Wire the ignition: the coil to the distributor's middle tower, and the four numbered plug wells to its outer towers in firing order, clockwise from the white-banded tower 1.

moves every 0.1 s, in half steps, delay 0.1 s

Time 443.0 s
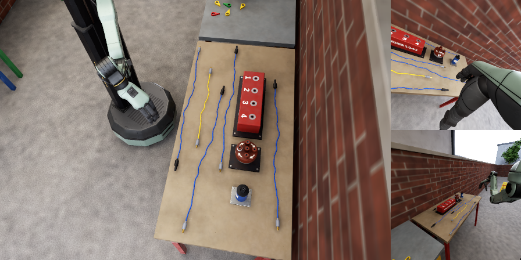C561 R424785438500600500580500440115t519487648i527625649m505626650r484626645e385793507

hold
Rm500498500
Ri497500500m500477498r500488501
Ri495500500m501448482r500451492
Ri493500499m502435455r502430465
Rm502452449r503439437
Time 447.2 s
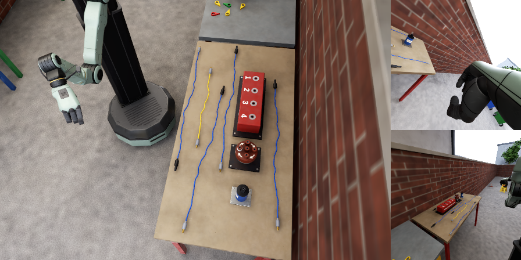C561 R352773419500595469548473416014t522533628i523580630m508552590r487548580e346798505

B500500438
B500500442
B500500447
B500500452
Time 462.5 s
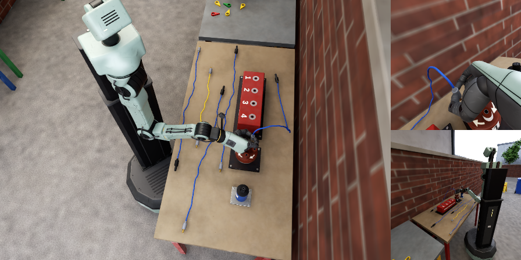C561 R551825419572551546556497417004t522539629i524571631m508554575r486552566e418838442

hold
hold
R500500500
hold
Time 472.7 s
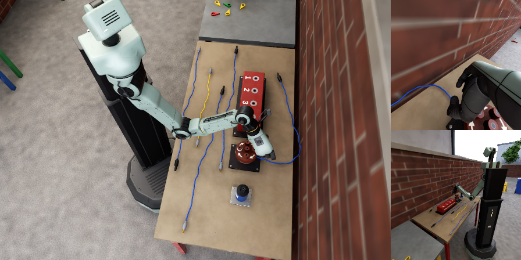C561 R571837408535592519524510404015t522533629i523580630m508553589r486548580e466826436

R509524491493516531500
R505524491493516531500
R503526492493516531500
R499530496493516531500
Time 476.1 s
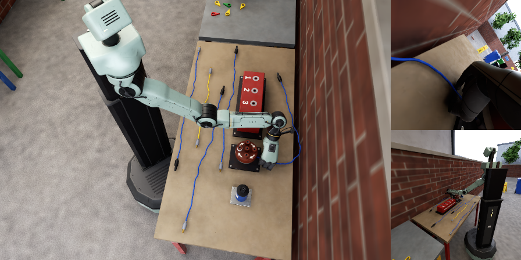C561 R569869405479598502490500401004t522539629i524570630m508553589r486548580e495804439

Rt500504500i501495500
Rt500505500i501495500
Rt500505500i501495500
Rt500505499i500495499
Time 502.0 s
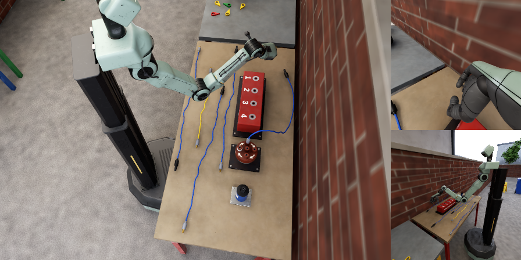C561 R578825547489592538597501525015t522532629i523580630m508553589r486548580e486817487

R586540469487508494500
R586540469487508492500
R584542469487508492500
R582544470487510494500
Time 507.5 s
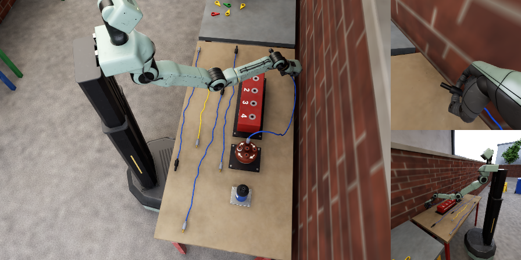C561 R618858540503599516598494521004t522539628i525572630m508552580r486549571e506804492

R487462470467492485500t505528484i506474483r500501498
R485464466467492485500t505530482i506472480m500502499r500502499
R480466462467492485500
R478468461467494485500r500501499
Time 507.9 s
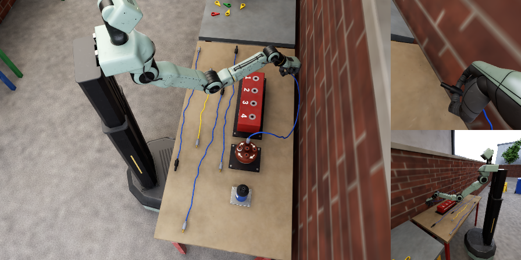C561 R616848531517598490595487530004t522539627i524571630m508553576r486551568e500811492

R474472459468494487500
R470472458466492487500
R465474455465492485500
R461476453467492485500
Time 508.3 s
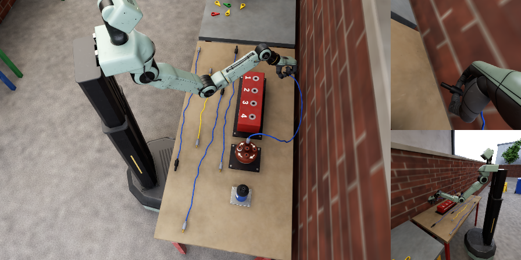C561 R610840521529590468591484538004t522539627i524571630m508554576r486552567e493818492

R456476450467492485500
R454478448467494485500
R450480447467494485500
R445480443465494485500
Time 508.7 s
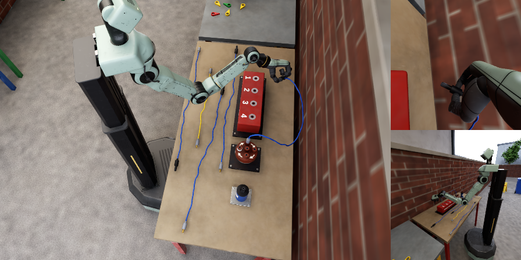C561 R601834509542576450587483547004t522540627i524571630m508554576r486552567e481828488

R439482442465494485500
R435486443467492485500
R430488440467492485500
R426488438465494485500
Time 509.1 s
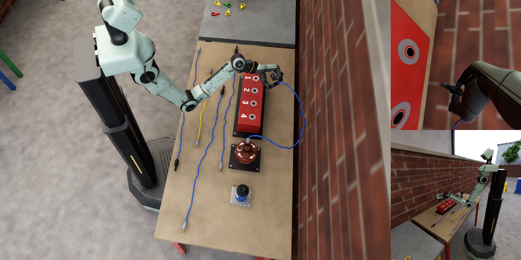C561 R589830496553557437582486556004t522540627i524571630m508554576r486552567e465837481

R422492437467494485500
R420496439469494484500
R425500446474496488500
R437506455483498492500
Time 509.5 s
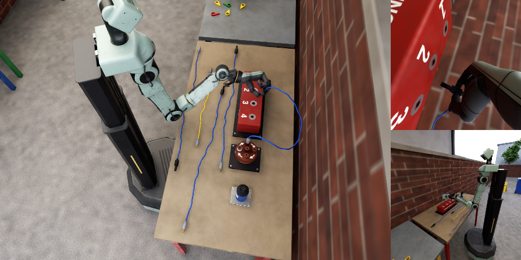C561 R572826482562534430577490563004t522540627i524571630m508554576r486552567e444844471

R457512468491500495500
R475516481496500499500
R489512492t505528483i506473481m500500499
R497506496t505525487i505476485m500500498r500501499
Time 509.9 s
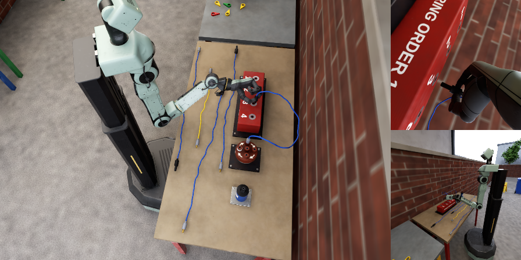C561 R562828475564526428576492565004t522540627i524571630m508554576r486552567e430846465

R500502500500502500500t504521490i504479488m500501497r500501498
Rt504517492i503483490m500501497
R500500500t503513494i502486493m500501499
Rm500500501r500500501
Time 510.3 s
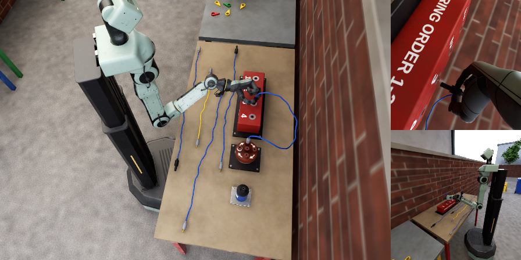C561 R561829474564526427576493564005t522539628i526572630m508555573r486553566e429846465

hold
hold
Rt503514494m500499501
hold
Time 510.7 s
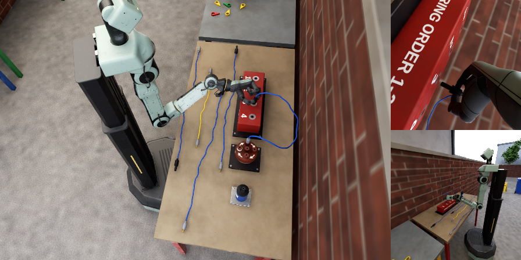C561 R561829474564526427576493564006t523538628i524571630m508555574r486553566e429846465

hold
hold
hold
hold
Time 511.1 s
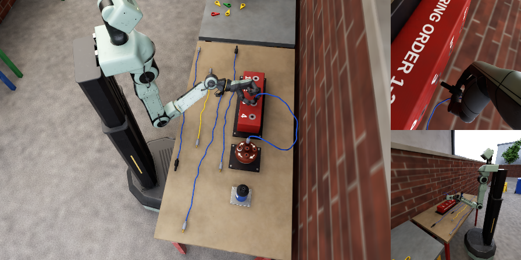C561 R561829474564526427576493564006t523538628i524571630m508554575r486553566e429846465

hold
hold
R500500502
R499502508494498501500
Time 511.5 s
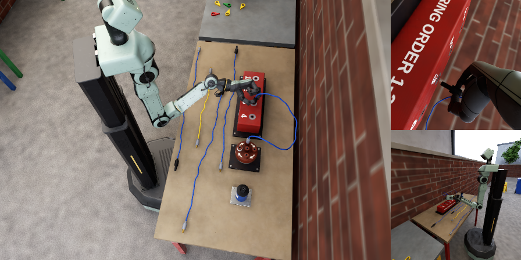C561 R561829474564526427576493564006t523538628i524571630m508554575r486553566e429846465

R498506514488496502500
R499508518484496502500
R498508516486498502500
R499510510492498501500
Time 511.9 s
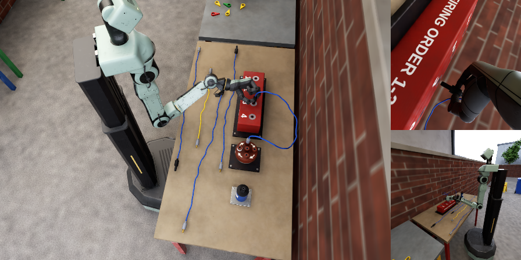C561 R561830477565521427575499566006t523538628i524571630m508554575r486553566e429846465

R498512502
R500512498
R500512498
R500508500
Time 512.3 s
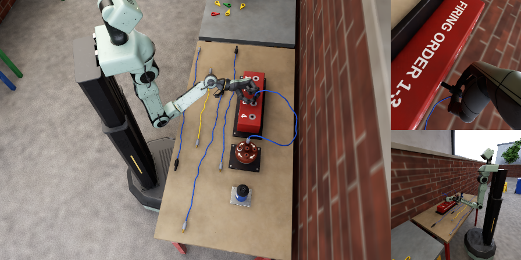C561 R561832478566519427574501567006t523538628i524571630m508554575r486553566e429846465

hold
hold
R500500500t503518492i504484491m500500501r500499501
Rt503523488i504480487
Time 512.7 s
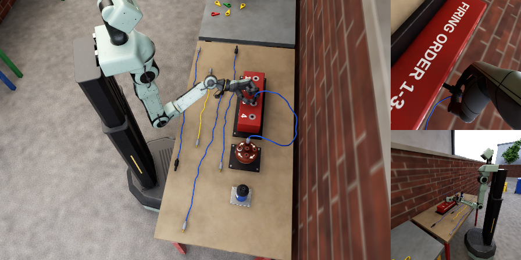C561 R561833478566519427574501567006t523538628i524571630m508554575r486553566e428846464

R500504500i502479486
R498510498t501521489i497478485
Rt504521489i502478486
Rt504517492i503482490m500500498r500501498
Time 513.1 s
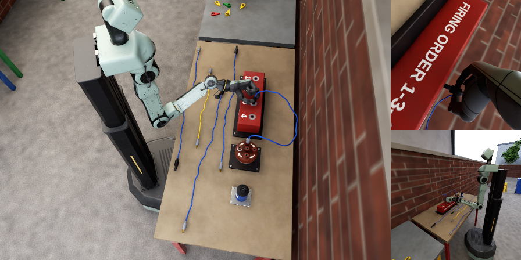C561 R561834478566519427574501567005t522539628i525572630m508554576r486552567e428846464

Rt504513494i503486493r500501499
Rt503517492i503484491m500500499
R500500500t504522489i504479487m500500501r500500501
R500504500t504525486i505477485
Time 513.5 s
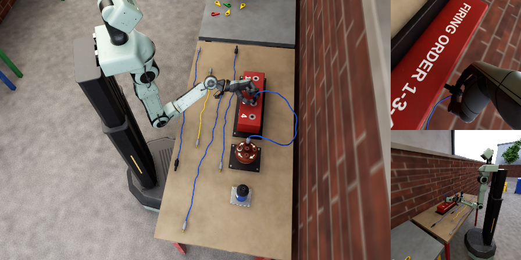C561 R561834478566519427574501567005t523538628i524571630m508554574r486552566e428846464

R500512500t505528484i506474483
R500518500t505524487i505477485
R500520500t504520491i504481489m500501498r500501498
R500516500t504516493i503484492
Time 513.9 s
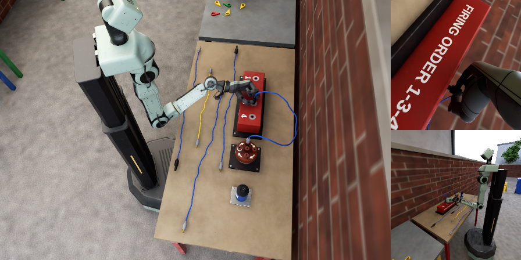C561 R561836478566519427574501567005t523539627i524571630m508554575r486552567e427846464

R500510500t503517492i503484491m500500499r500500499
Rt503514494i503487493
R502504500m500499501r500499501
Rt503517492i503484491m500500502
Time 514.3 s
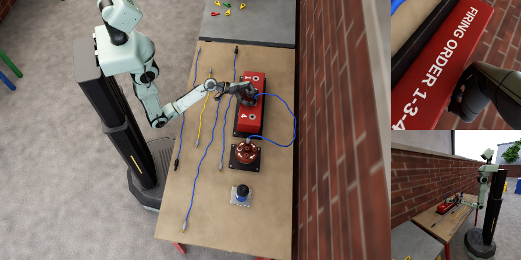C561 R561839478566519427574501567006t523538628i524571630m508555574r486553566e427846464

Rt504521490i504480488
Rt504524488i504478486m500500501r500500501
R500502502t505527486i506476484
Rt505529483i506473481
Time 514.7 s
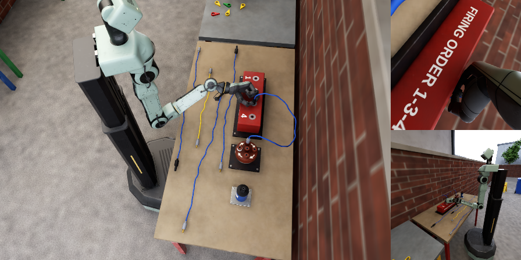C561 R561839478566519427574501567005t523539628i524571630m508555575r486552567e427846464

Rt505530482i506472480
R500506500
R500514500
R500522500
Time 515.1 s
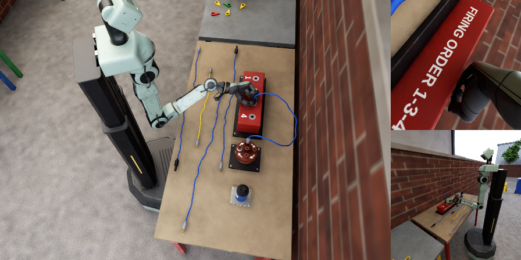C561 R561839478566519427574501567005t523539627i524571630m508554575r486552567e427846464

R500530500
R502534500t505529482
R502536502
R502536502
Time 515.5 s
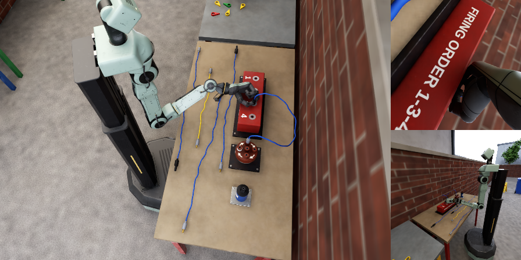C561 R561840478566518427574499567004t520540627i524571630m508554575r486552567e426845463

hold
R502532502497502505500
hold
hold
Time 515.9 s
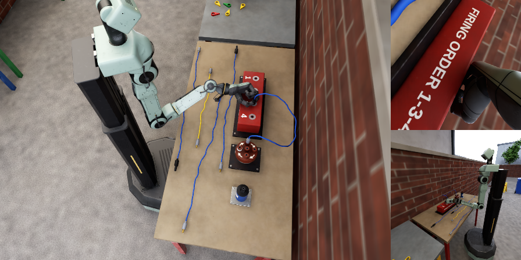C561 R561840478566519427574499567004t518539627i524571630m508554575r486552567e426846463

R502532500
R502534500
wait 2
R500512500
R500494500
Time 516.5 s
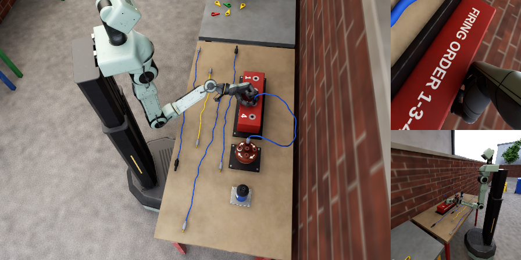C561 R561840478566519427574499567004t517540627i524572630m508554575r486552567e426846463

R500492500
R500494502
hold
hold
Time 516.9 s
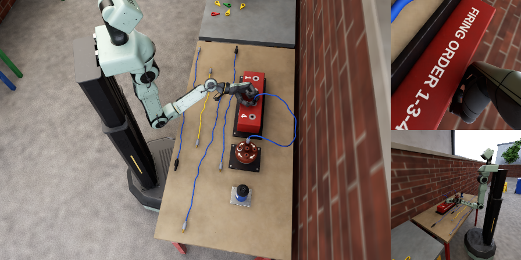C561 R561840478565519427575501567005t520539627i525571630m508554575r486552567e426846464

Rt503516492i503484491
Rt499500500i500499500
Rt499500500i499500500
Rt499499499
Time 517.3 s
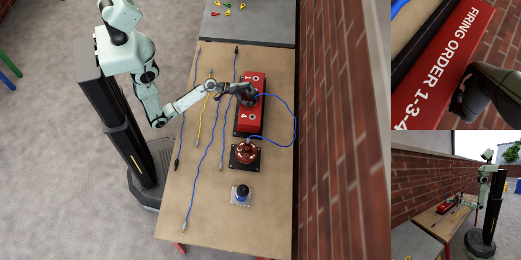C561 R561839478565519427575501567006t521538628i527573631m508554575r486552567e426846464

Ri499500499
Rt499499499
Rt499496499i499504499m500500501r500500501
Rt500493501i498508499m500499506r500498505
Rt501493501m500499507r500499506
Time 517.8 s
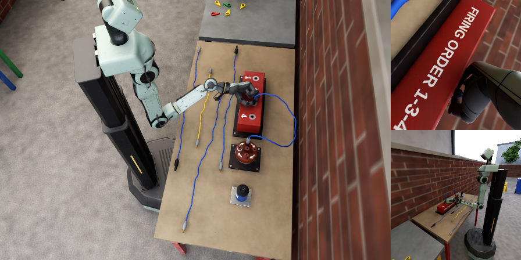C561 R561839478565519427575501567010t521536627i525574630m508554576r486552567e427846464

Rt501498501i499504500m500500507r500499506
R495498505t501502501i500500501m500500507r500499506
R486494514t501503500m500499506r500499505
R474486516502502502500t501502500m499499505r500498505
